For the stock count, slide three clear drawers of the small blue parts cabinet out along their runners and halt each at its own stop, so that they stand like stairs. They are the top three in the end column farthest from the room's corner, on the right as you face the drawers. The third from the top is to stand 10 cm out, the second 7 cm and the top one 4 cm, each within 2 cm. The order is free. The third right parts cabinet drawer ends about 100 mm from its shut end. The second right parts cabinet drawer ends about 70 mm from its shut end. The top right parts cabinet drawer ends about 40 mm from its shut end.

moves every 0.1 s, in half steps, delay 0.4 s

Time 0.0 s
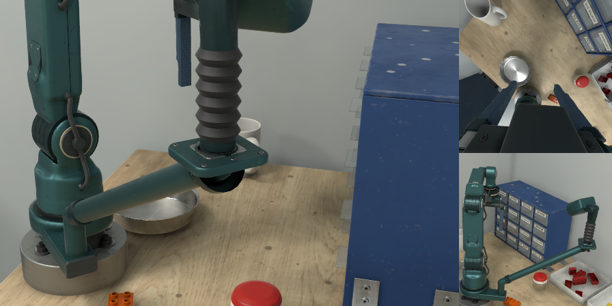C522 R492569475500600500552500415080

hold
R509508494499506497500
R521520485501514491500
R538538470501524487500
R555552459503530481500
R567562448504534479500
R573566445504536476500
R576566444504538476500
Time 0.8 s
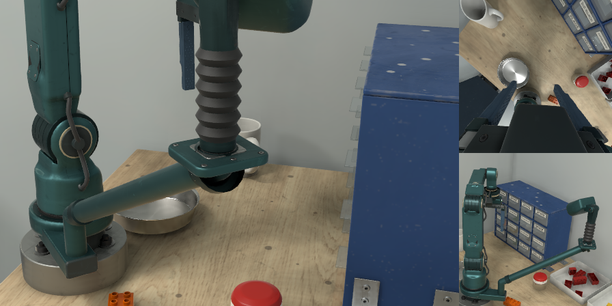C522 R495572473503600500547499412080

R581566445504538476500
R583562444502540478500
R585560445502540478500
R588556448502540475500
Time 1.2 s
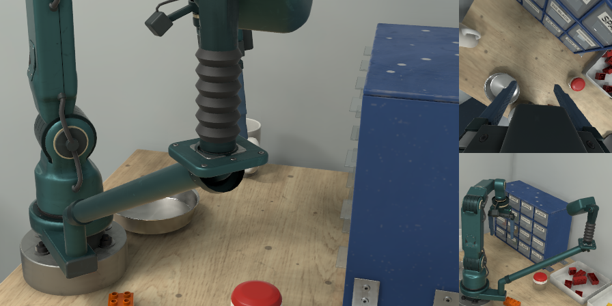C522 R506582465515599501528497404080

R592554450502538475500
R591546454502538475500
R588538459504536476500
R577526469502532478500
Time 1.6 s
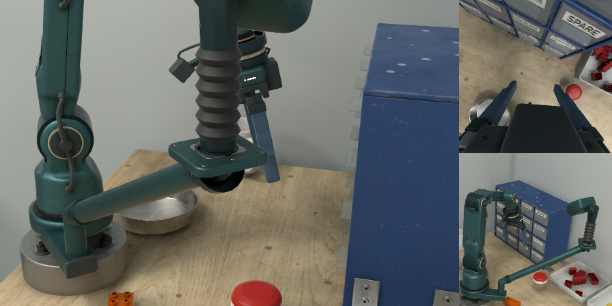C522 R520592456527596498506496400080

R565518477502528482500
R550510485501520487500
R535506489
R520504494
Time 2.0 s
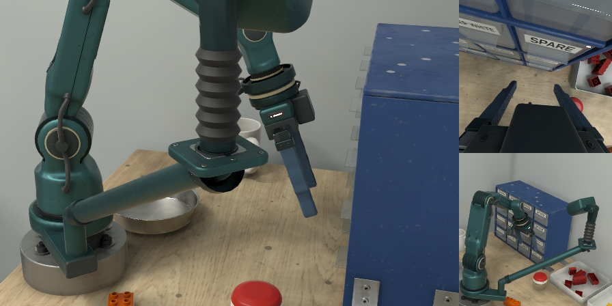C522 R534599449538592493485499401080

hold
hold
hold
R500500500500500500467
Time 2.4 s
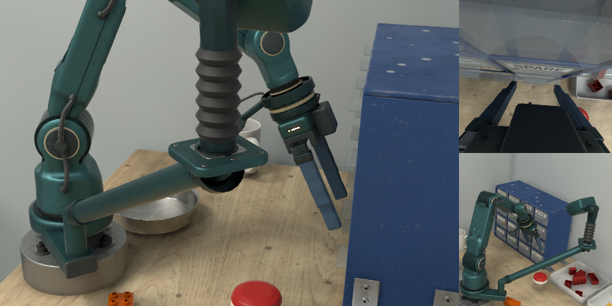C522 R541601447542590490476500403080

hold
hold
hold
hold
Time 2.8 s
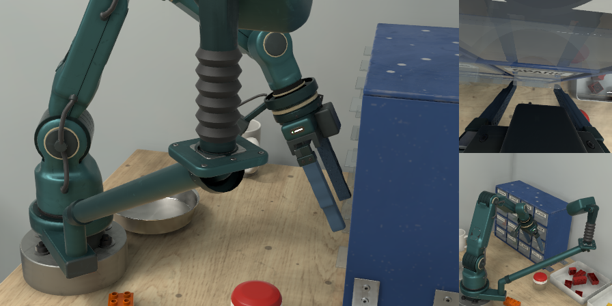C522 R541601447543590490476500403080

R490500501
R475500503
R451500509
R428500516
R412500519
R402500523
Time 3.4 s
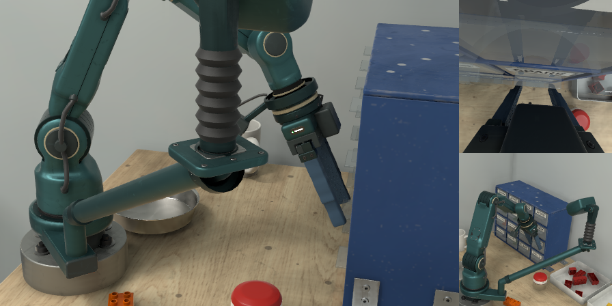C522 R541601447543590490476501403055

R408500521
R420500517
R439500513
R460500507499500502515
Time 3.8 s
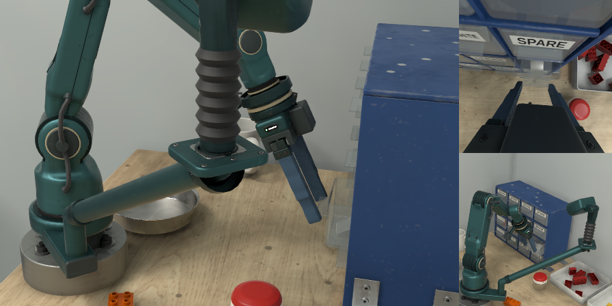C522 R530601450543590490476500403055

R476500504
hold
hold
hold
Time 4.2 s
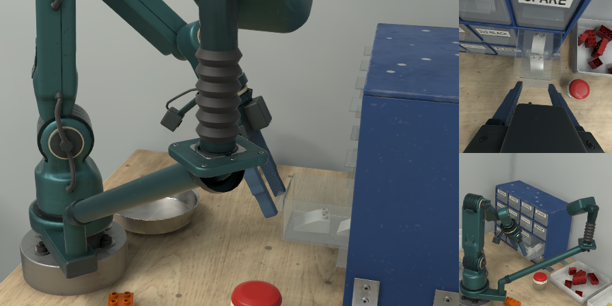C522 R518601453543590490476500403055

hold
R497476501
R496452502
R504422500
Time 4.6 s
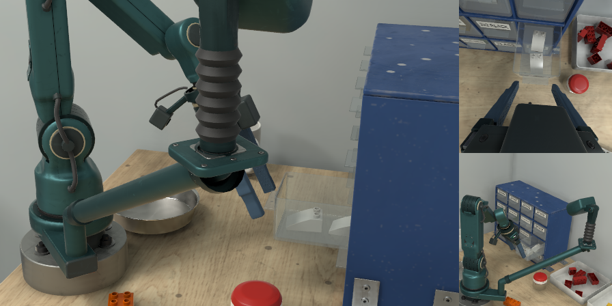C522 R515601453543590489476500403070

R520408499
R551418490502500501500
R580438483
R599466476
R603482473
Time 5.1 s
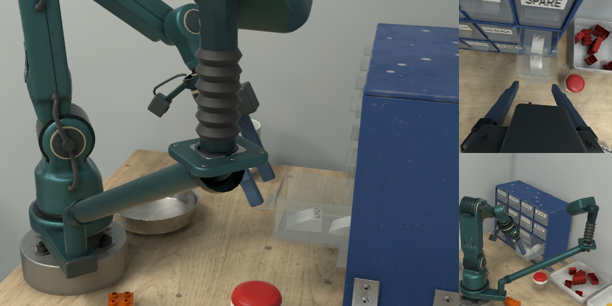C522 R516593453543590489476500403070

R591494478
R576498482
R554500487
R538500489
